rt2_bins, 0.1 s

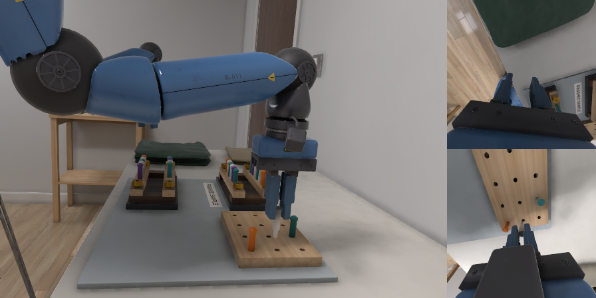R 542 -220 877, 0 0 -100, 96 -28 0, 14. L 464 431 938, 0 0 -100, 68 -73 0, 38. Base. Camera 232 -641 1067, 43 89 -18, 90 -42 7

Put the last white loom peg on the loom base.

0 123 145 133 128 128 128 255 128 128 128 128 128 128 152 128 128 128
